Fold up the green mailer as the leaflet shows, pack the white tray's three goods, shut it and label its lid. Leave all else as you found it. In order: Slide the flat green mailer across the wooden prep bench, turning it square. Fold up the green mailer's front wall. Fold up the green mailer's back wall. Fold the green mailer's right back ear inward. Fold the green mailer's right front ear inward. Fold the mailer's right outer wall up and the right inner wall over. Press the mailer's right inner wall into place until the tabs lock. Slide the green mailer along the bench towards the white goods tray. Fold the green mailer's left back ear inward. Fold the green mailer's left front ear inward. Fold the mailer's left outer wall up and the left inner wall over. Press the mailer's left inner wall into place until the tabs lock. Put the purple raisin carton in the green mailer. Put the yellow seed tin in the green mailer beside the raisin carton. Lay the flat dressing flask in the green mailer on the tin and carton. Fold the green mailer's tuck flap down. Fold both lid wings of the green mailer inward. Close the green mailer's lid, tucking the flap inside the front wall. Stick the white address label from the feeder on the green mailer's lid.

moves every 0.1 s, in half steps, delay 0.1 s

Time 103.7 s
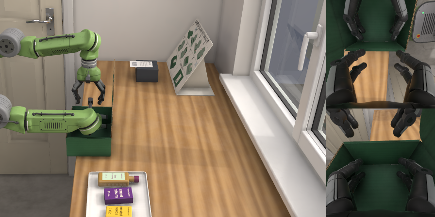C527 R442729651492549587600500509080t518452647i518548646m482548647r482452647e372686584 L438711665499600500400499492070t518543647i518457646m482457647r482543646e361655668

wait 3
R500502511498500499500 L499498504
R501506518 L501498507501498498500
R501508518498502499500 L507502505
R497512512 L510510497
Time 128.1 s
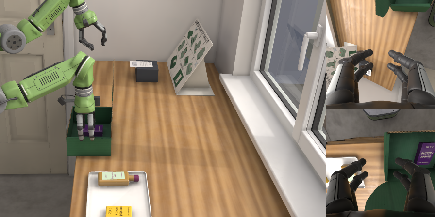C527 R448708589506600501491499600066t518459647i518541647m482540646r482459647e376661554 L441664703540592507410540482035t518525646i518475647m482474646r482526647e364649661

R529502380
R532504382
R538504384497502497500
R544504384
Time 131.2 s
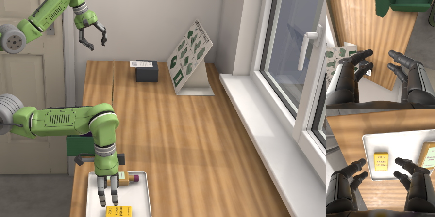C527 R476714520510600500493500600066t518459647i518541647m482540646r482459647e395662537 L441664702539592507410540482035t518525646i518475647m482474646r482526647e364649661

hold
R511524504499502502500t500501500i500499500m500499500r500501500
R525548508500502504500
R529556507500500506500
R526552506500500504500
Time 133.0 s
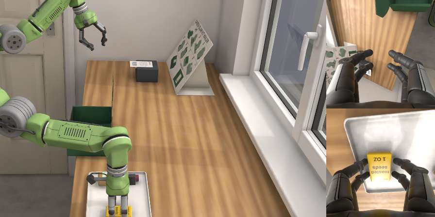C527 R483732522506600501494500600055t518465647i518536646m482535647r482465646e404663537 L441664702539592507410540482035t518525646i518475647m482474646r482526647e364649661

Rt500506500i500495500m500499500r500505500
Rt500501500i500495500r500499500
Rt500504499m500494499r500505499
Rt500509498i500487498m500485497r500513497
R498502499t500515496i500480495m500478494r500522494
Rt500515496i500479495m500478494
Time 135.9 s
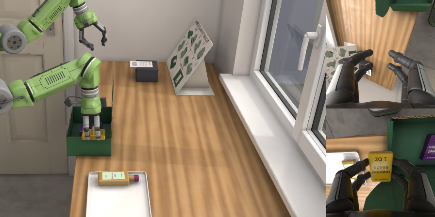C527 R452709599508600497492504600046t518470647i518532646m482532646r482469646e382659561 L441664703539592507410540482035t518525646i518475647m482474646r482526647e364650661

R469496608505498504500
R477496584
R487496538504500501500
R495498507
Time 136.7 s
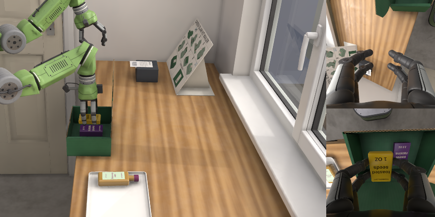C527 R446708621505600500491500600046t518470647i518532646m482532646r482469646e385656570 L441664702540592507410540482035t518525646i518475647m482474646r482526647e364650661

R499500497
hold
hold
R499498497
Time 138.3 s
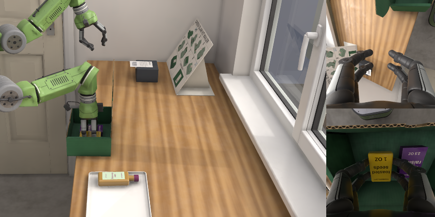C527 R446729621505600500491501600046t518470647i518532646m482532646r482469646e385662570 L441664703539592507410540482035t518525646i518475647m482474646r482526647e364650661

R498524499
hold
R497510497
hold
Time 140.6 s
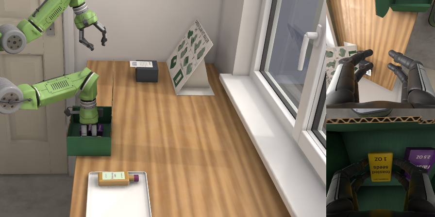C527 R446733622505600501490500600060t518462647i518538646m482537647r482463646e385664570 L441664703539592507410540482035t518525646i518475647m482474646r482526647e364650661

Ri500505500
hold
hold
R497494497i500501500
R497486497
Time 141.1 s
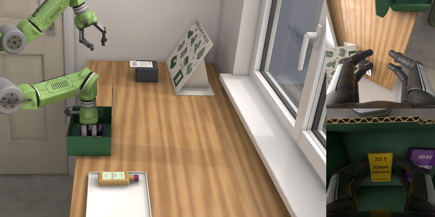C527 R446733622505600501490500600065t518461647i518542646m482539647r482462646e385664570 L441664703539592507410540482035t518525646i518475647m482474646r482526647e364650661

R497462497i500497500
R496424499
R496404494i500497500
R494404487498500499500i500498500
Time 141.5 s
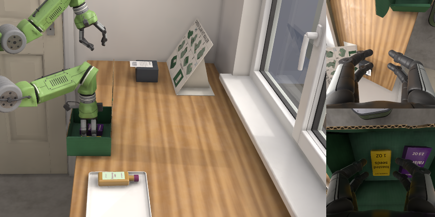C527 R446724621505600501491499600064t518461647i518541646m482539647r482461646e384662570 L441664703539592507410540482035t518525646i518475647m482474646r482526647e364650661

R498424462
R503454428
R508482400
R509496385
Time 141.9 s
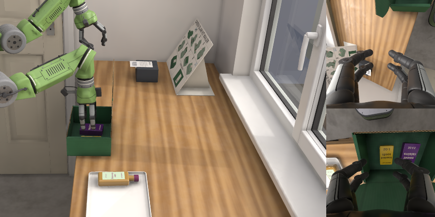C527 R446708611506600501490500600062t518461647i518539646m482539647r482461646e381657563 L441664703539592507410540482035t518525646i518475647m482474646r482526647e364650661

R508500378
R508500378
R515502383498498499500
R526504392
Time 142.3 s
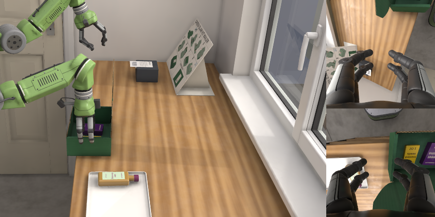C527 R448708585506600501490499600062t518461647i518539646m482539647r482461646e375659553 L441664702540592507410540482035t518525646i518475647m482474646r482526647e364650661

R547508405497498501500e529512488 Le502498501
R571510419497496501500
R577518436
R565530455498498499500
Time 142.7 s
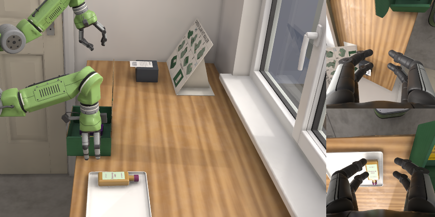C527 R458709568505600501488499599062t518461647i518539646m482539647r482461646e381661551 L441664702540592507410540482035t518525646i518475647m482474646r482526647e364649661

R541528473499498497500
R515512489
hold
R496498499
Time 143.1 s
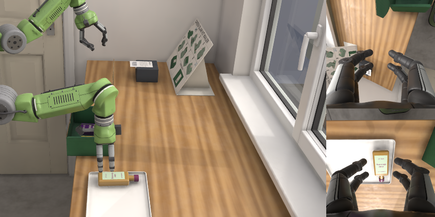C527 R468715561505600501487500599062t518461647i518539646m482539647r482461646e389662551 L441664702539592507410540482035t518525646i518475647m482474646r482526647e364649661

hold
hold
hold
hold
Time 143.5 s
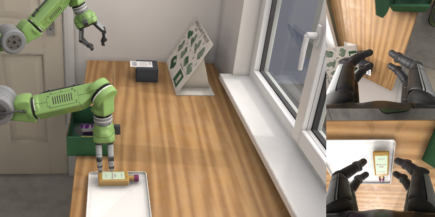C527 R468714561506600501487500599062t518461647i518539646m482539647r482461646e388662551 L441664702540592507410540482035t518525646i518475647m482474646r482526647e364649661

hold
hold
hold
hold
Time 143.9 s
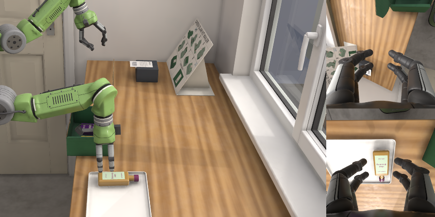C527 R468714561506600501487500599062t518461647i518539646m482539647r482461646e388662551 L441664702539592507410540482035t518525646i518475647m482474646r482526647e364649661

R497500501
hold
hold
hold
R521528502500500506500t500497500i500502500m500503500r500497500
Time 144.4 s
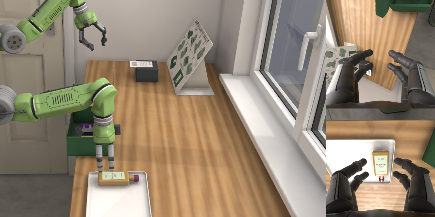C527 R468715562506600501487500599062t518461647i518539646m482539647r482461646e388662551 L441664702539592507410540482035t518525646i518475647m482474646r482526647e364649661

R542558504500498511500
R538564502499498508500t500498500
R521556502
R506538500
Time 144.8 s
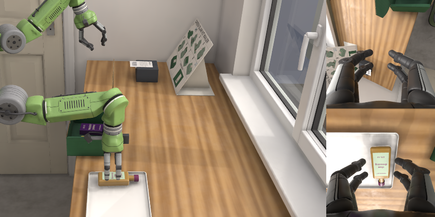C527 R474724562499600500486500599066t518459647i518541646m482541647r482459646e398662552 L441664702540592507410540482035t518525646i518475647m482474646r482526647e364649661

R498522499
hold
hold
R500500500500500500500
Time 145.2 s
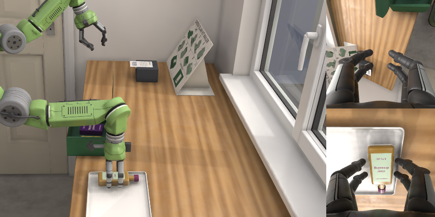C527 R475730562500600500486500599066t518459647i518541646m482541646r482459646e398664552 L441664702540592507410540482035t518525646i518475647m482474646r482526647e364649661

hold
hold
Rt500503500i500497500m500497500r500503500
Rt500505500i500495500m500495500r500505500
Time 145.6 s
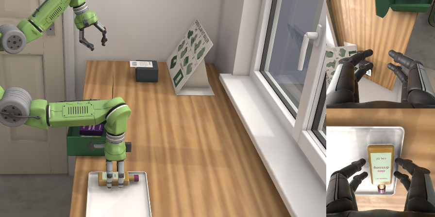C527 R475731562500600500486500599066t518459647i518541646m482541646r482459646e399663552 L441664702539592507410540482035t518525646i518475647m482474646r482526647e364649661

Rt500505500
Rt500505500i500495500m500495500r500505500
Rt500505500i500495500m500495500r500505500
Rt500505500i500495500m500495500r500505500
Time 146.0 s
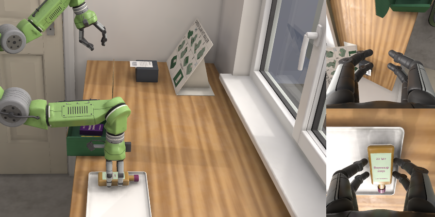C527 R475731563500600500486500599056t518465647i518536647m482536647r482464646e399663552 L441664702540592507410540482035t518525646i518475647m482474646r482526647e364649661

Rt500501500i500499500m500499500r500505500
Rt500503499i500495499m500495499
Rt500509498i500486497m500486497r500513497
Rt500515497i500477495m500477495r500521495
Rt500516496i500477494m500477494r500522494
hold
R498496499
R498492499m500478495
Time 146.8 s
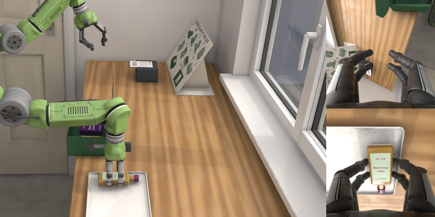C527 R475731562500600500486500599050t518467646i518533646m482533646r482467646e399663552 L441664702539592507410540482035t518525646i518475647m482474646r482526647e364649661

R498482499
R494450500
R482420501500496500500
R457420511499482497500
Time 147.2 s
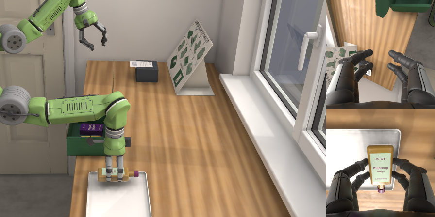C527 R474721563500600500485500599050t518467646i518533646m482533646r482467646e397661552 L441664702539592507410540482035t518525646i518475647m482474646r482526647e364649661

R430436519497468497500
R408452530496456499500
R403464539496450499500
R413474551496446499500
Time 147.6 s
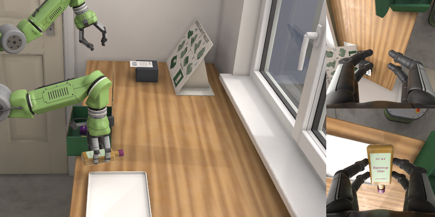C527 R456710569504600498456504590050t518467646i518533646m482533646r482467646e380661552 L441664702539592507410540482035t518525646i518475647m482474646r482526647e364649661

R432480568497442501500
R455486585499438504500
R474490602499438504500
R488494611500438504500
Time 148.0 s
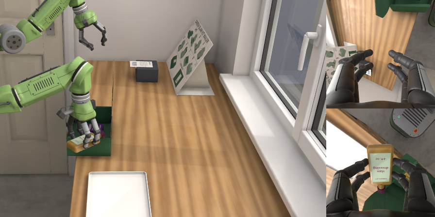C527 R446707587505600498422505562050t518467646i518533646m482533646r482467646e375661555 L441664702539592507410540482035t518525646i518475647m482474646r482526647e364649661

R494496616502436505500
R496496617502436505500
R495494619500436504500
R495492619500436504500
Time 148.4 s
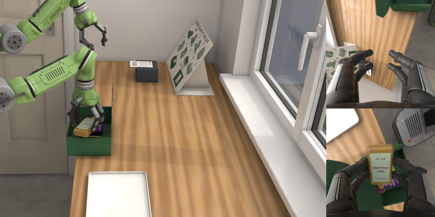C527 R445706609502600499403502525050t518467646i518533646m482533646r482467646e382660563 L441664703539592507410540482035t518525646i518475647m482474646r482526647e364649661

R497494611503440503500
R498496568504464501500
R497496523
R498496499503498499500
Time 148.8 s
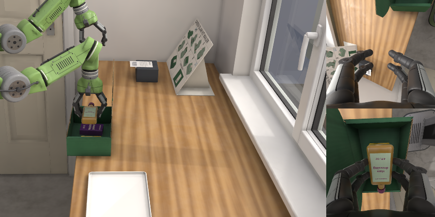C527 R445706628499600499400499491050t518467646i518533646m482533646r482467646e389656576 L441664703539592507410540482035t518525646i518475647m482474646r482526647e364649661

hold
hold
hold
hold
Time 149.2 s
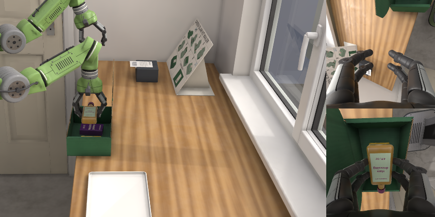C527 R445706628500600500400500491050t518467646i518533646m482533646r482467646e389656576 L441664702540592507410540482035t518525646i518475647m482474646r482526647e364649661

hold
R499498497
hold
hold
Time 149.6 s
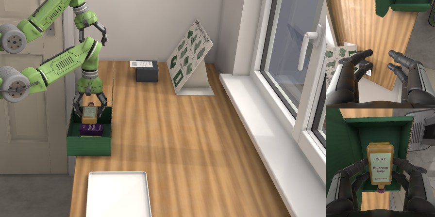C527 R445706628500600500400500491050t518467646i518533646m482533646r482467646e389656576 L441664703539592507410540482035t518525646i518475647m482474646r482526647e364649661

R499498497
hold
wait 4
R497496497
hold
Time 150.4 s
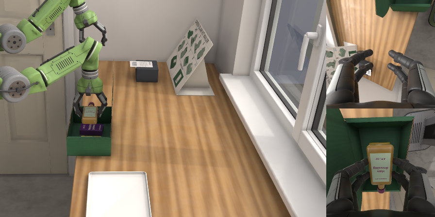C527 R445706628500600500400500491050t518467646i518533646m482533646r482467646e389656576 L441664703539592507410540482035t518525646i518475647m482474646r482526647e364649661

R497498497
hold
hold
R497534497
R496570494
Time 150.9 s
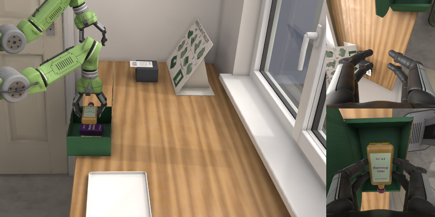C527 R445706627500600500400500491050t518467646i518533646m482533646r482467646e389657576 L441664703539592507410540482035t518525646i518475647m482474646r482526647e364649661

R496580494
R499572497
R499550497
R498526499
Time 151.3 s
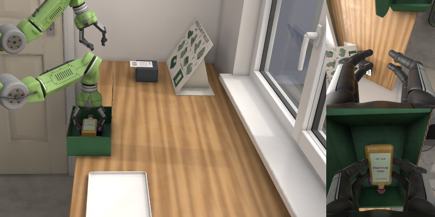C527 R444722627499600500400499491050t518467646i518533646m482533646r482467646e388663575 L441664703539592507410540482035t518525646i518475647m482474646r482526647e364649661

R498508499
hold
hold
hold
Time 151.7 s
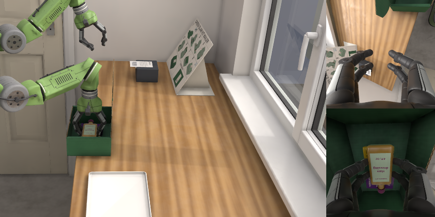C527 R444725627500600500400500491050t518467646i518533646m482533646r482467646e388664574 L441664703539592507410540482035t518525646i518475647m482474646r482526647e364649661

Rt500512497i500483496m500483496r500517496
Rt500504499i500494499m500494499r500506499
Rt500499500i500501500m500501500r500499500
Rt500499500i500501500m500501500r500499500
Rt500498500i500502500m500502500r500498500
Rt500498500i500502500m500502500r500498500
Rt500495500i500505500m500505500r500495500
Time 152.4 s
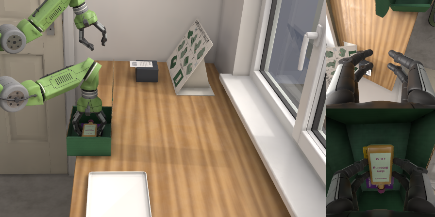C527 R444725627500600500400500491055t518465646i518536646m482536646r482465646e388664574 L441664703539592507410540482035t518525646i518475647m482474646r482526647e364649661

hold
hold
R499500497
hold
